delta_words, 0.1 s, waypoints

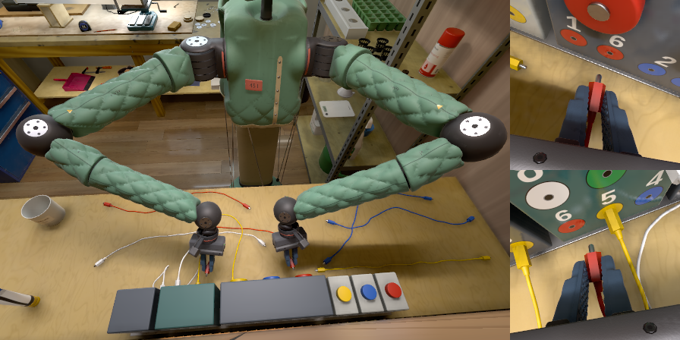R -151 854 181, -6 82 -56, -100 -1 9, 15. L 143 855 201, 14 82 -56, -97 0 -23, 15. Base. Camera 1909, 1 82 57, 100 -2 0

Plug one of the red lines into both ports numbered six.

R right 9 down 16 near 11 ccw 4 close 15 L down 16 near 13 cw 5 close 15 B501500500
